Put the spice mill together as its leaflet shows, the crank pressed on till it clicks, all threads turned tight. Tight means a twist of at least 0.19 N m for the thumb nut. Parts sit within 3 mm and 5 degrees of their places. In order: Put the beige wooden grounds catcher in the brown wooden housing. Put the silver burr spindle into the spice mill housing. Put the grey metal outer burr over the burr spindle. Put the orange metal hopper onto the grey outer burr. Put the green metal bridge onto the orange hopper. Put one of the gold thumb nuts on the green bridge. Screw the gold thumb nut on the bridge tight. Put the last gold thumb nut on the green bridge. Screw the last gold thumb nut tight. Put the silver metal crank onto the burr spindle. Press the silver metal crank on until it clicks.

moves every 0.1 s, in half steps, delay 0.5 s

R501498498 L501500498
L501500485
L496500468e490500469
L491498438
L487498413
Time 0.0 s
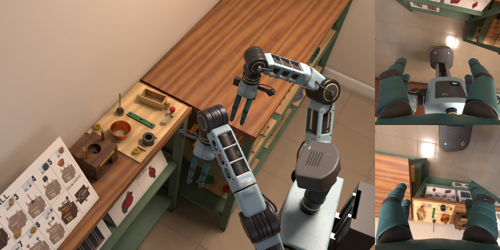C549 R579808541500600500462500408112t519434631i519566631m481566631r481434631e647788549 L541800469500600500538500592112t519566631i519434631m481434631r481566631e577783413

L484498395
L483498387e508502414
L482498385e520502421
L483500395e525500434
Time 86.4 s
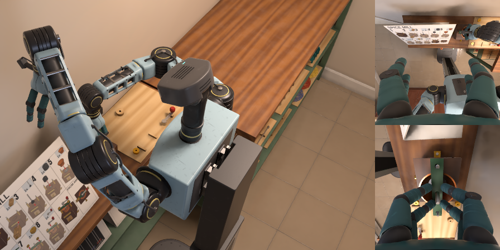C549 R447853533500600500414500551026t518477631i519520631m481519631r481481630e508798580 L433747474500600500551500586112t519566631i519434631m481434631r481566631e469730418

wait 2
R502480501
R504460501500498500500t500498500i500502500m500502500r500498500
R506444501500494500500e498470500
R512442497500488500500
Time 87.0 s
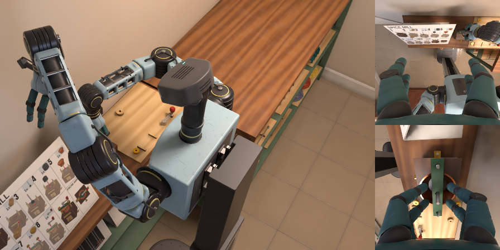C549 R447853533500600500414500551034t518475631i519525631m481525631r481475631e508798580 L433747474500600500551500586112t519566631i519434631m481434631r481566631e469730418

R522458497500474500500
R534476496500460500500
R550500494500440500500
R562516493500424500500
R570530493500414500500
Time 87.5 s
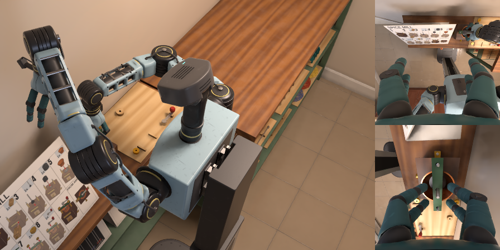C549 R448847533500600500413500550037t518474631i519527631m481526631r481474631e508794580 L433747474500600500551500586112t519566631i519434631m481434631r481566631e469729418

R570538493501412498500e530514523
R569542495501410498500e532514523
R565544496501410498500e532516521
R560542500500410498500e531516519
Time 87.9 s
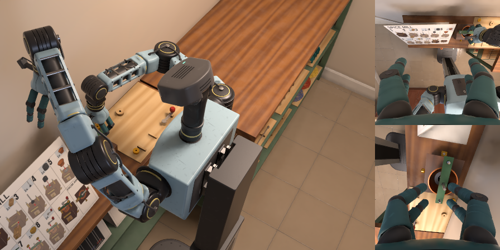C549 R454843532499600500403499525038t518473631i519527631m481527631r481473631e512794584 L433747474500600500551500586112t519566631i519434631m481434631r481566631e469729418

R556544503500410498500e531516517
R550542504500410498500e531516517
R545542507500410500500e530512515
R538542511500410500500
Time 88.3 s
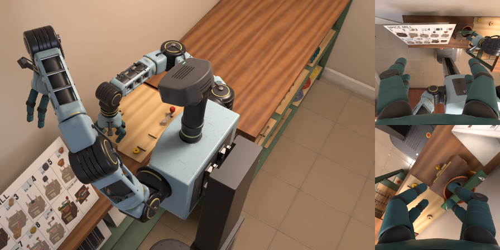C549 R465850531499600500404499472038t518473631i519527631m481527631r481473631e518796588 L433747474500600500551500586112t519566631i519434631m481434631r481566631e469730418

R533544517502410500500
R526544520502410500500
R520542522502410500500
R514542525500410500500
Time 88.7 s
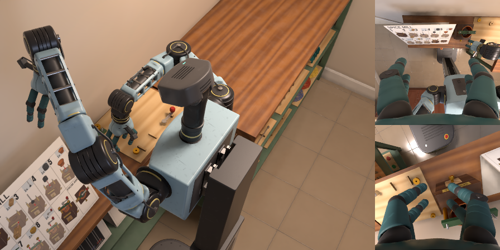C549 R475858532499600500433500426038t518473631i519527631m481527631r481473631e524799591 L433747474500600500551500586112t519566631i519434631m481434631r481566631e469730418

R511542528500410500500
R508542531500410500500e520502507
R508542531502412500500e514498505
R505538528502418500500
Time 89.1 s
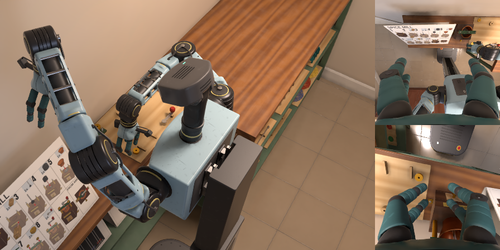C549 R479864534499600500474500403038t518473631i519527631m481527631r481473631e527801593 L433747474500600500551500586112t519566631i519434631m481434631r481566631e469730418

R506534523502428500500
R504522516500452500500
R504510507500474502500
hold
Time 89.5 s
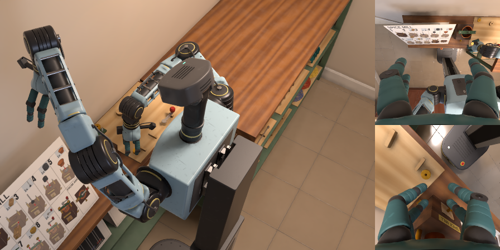C549 R481873540500600499534500406038t518473631i519527631m481527631r481473631e532802595 L433747474500600500551500586112t519566631i519434631m481434631r481566631e469730418

R502500500
hold
hold
R502512500
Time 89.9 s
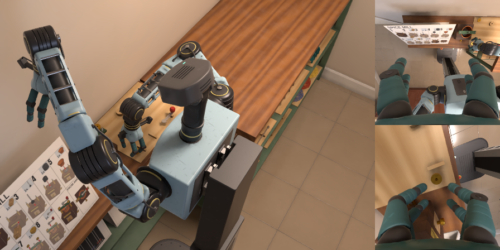C549 R482878544500600500568500426038t518473631i519527631m481527631r481473631e534802595 L433747474500600500551500586112t519566631i519434631m481434631r481566631e469730418

R504526499
R504536499
R504538499
R502532500
R502524500
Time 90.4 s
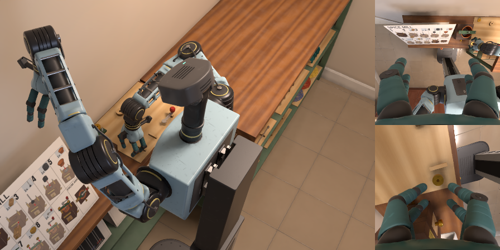C549 R482879544499600500569500428038t518473631i519527631m481527631r481473631e534802595 L433747474500600500551500586112t519566631i519434631m481434631r481566631e469730418

R502514500500500500500
hold
hold
Rt500506500i500494500m500494500r500506500
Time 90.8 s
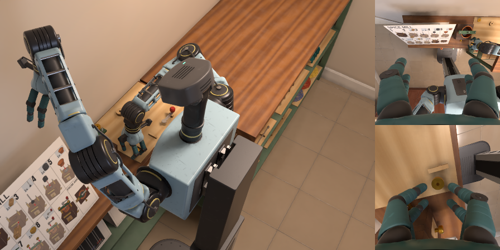C549 R482885544500600500569500428038t518473631i519527631m481527631r481473631e534805595 L433747474500600500551500586112t519566631i519434631m481434631r481566631e469730418

Rt500512500i500488500m500488500r500512500
Rt500507500i500493500m500493500r500507500
Rt500506498i500489497m500490497r500510497
Rt500512495i500479492m500480492r500520492
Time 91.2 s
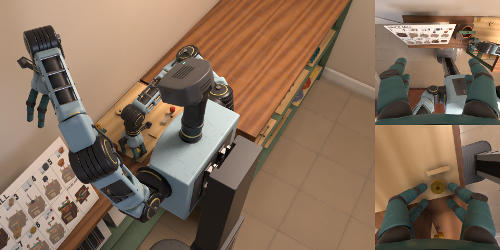C549 R482887544500600500569500428038t518473631i519527631m481527631r481473631e533806594 L433747474500600500551500586112t519566631i519434631m481434631r481566631e469730418

Rt500519491i500469485m500471485r500529485
Rt500520491i500470485m500475486r500525486
Rt500521491i500470484m500482490r500518490
Rt500520492
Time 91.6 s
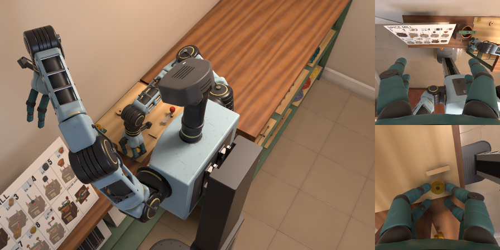C549 R482887544500600500569500428023t518481631i519520632m481519631r481481631e533806594 L433747474500600500551500586112t519566631i519434631m481434631r481566631e469730418

hold
hold
R501478498
R501456496
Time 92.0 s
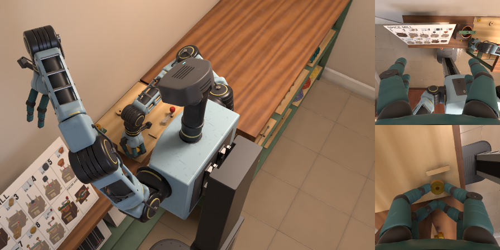C549 R482888544500600500569500428018t518483630i519517631m481505626r481495626e533806594 L433747474500600500551500586112t519566631i519434631m481434631r481566631e469730418

R496424484
R490402469500498500500e479458499
R482396445500496500500
R473402422500494498500
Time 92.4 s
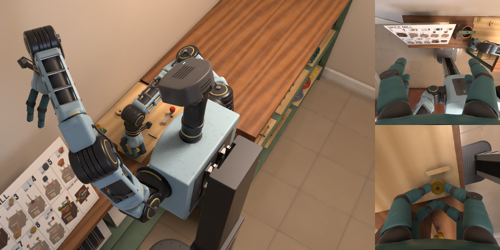C549 R482887544500600500569500428018t518483630i519517631m481505626r481495626e533806595 L433747474500600500551500586112t519566631i519434631m481434631r481566631e469730418

R456414412500494498500
R439422412500494498500
R420430425500494500500
R403434441500494500500
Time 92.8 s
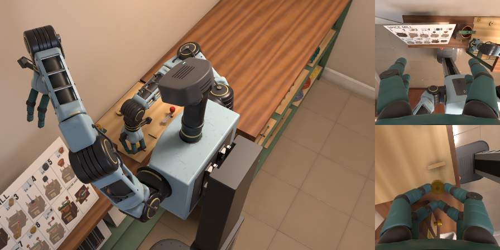C549 R481874541499600500569500428018t518483630i519517631m481505626r481495626e531800595 L433747474500600500551500586112t519566631i519434631m481434631r481566631e469730418

R391440459
R382446473500496500500
R378450482499496502500e437476429
R381460486499496502500e446478429
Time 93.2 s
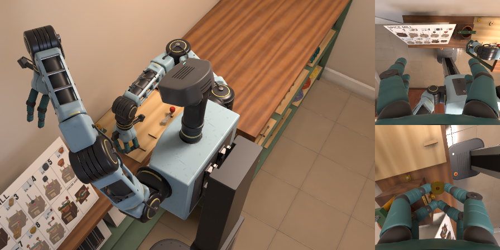C549 R473859527500600500572500430018t518483630i519517631m481505626r481495626e515795586 L433747474500600500551500586112t519566631i519434631m481434631r481566631e469730418

R409482491
R443506495500498502500
R473516498
R488514501
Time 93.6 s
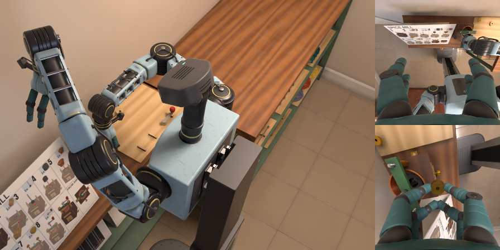C549 R453849520502600501574499432018t518483630i519517631m481505626r481495626e503791574 L433747474500600500551500586112t519566631i519434631m481434631r481566631e469730418

hold
R500502502
R502500501500500502500
R502500501
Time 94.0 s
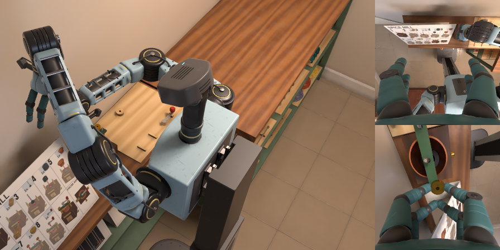C549 R439846518502600500575498434018t518483630i519517631m481505626r481495626e497790567 L432747474500600500551500586112t519566631i519434631m481434631r481566631e469730418

hold
hold
hold
hold
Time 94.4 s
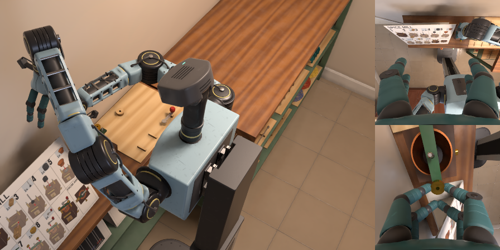C549 R437848518501600500575499434018t518483630i519517631m481505626r481495626e496791566 L433747474500600500551500586112t519566631i519434631m481434631r481566631e469730418

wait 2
R502502501
R502504501
R502508501502500500500
R504508501
R504508501
R504508501
hold
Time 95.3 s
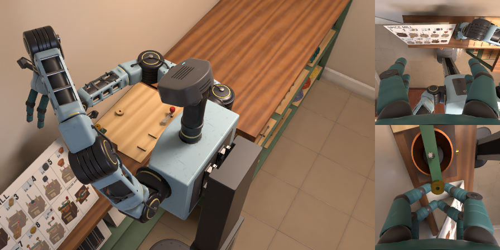C549 R437849518501600500575500434018t518483630i519517631m481505626r481495626e496791566 L433747474500600500551500586112t519566631i519434631m481434631r481566631e469730418

hold
hold
hold
hold
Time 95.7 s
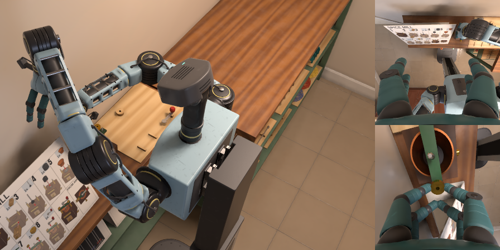C549 R437850518501600501575500434018t518483630i519517631m481505626r481495626e496792566 L433747474500600500551500586112t519566631i519434631m481434631r481566631e469730418

R502504501
hold
R500504502
R498502500i499469483
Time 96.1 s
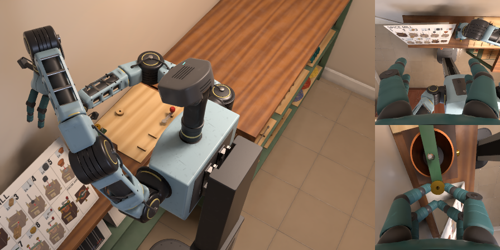C549 R437850518501600501575500434018t518483630i519517631m481505626r481495626e496792565 L433747474500600500551500586112t519566631i519434631m481434631r481566631e469730418

hold
R500502498
hold
R503500497
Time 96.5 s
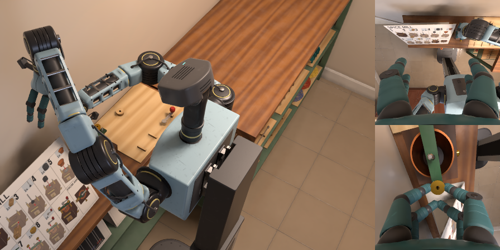C549 R437850518501600501575500434018t518484630i519517631m481505626r481495626e496792566 L433747474500600500551500586112t519566631i519434631m481434631r481566631e469730418

hold
R508498498
R506498501
R507498502
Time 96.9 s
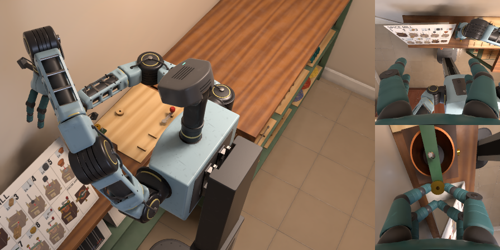C549 R437851518501600501575500434018t518484630i519517631m481505626r481495626e496792565 L432747474500600500551500586112t519566631i519434631m481434631r481566631e469730418

R507498504
R505498505
hold
hold
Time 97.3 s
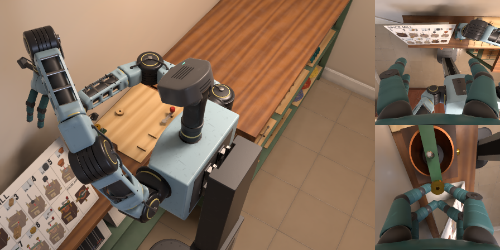C549 R437851518501600501575500434018t518483630i519517631m481505626r481495626e496792565 L432747474500600500551500586112t519566631i519434631m481434631r481566631e469730418

R502500501
hold
hold
R502498501
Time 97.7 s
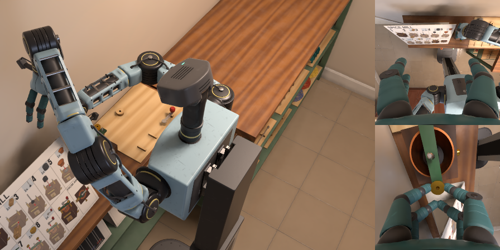C549 R437851518501600501575500434018t518483630i519517631m481505626r481495626e497792566 L432747474500600500551500586112t519566631i519434631m481434631r481566631e469730418

hold
hold
R502502501
R502506501498506500500
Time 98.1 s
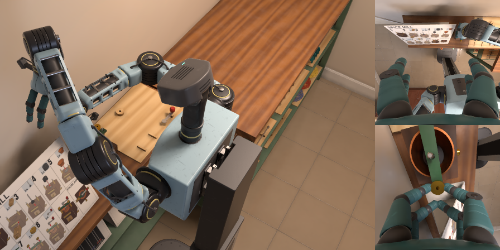C549 R437851518501600501575500434018t518483630i519517631m481505626r481495626e496792566 L433747474500600500551500586112t519566631i519434631m481434631r481566631e469730418

R502504508492540510500
R499500515484580520500
R502494518483608531500e539502556
R505494521484618535500e540498552
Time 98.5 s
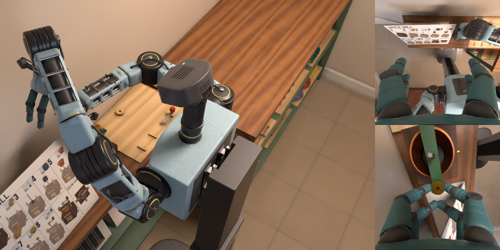C549 R437851518501600501575500434018t518483630i519517631m481505626r481495626e496792565 L432747474500600500551500586112t519566631i519434631m481434631r481566631e469730418

R509494518491620537500t501519492i499469483e526490537
R511494518498622533500i499469483
R512496516501622522500i499469483
R512498516501622512500i499469483
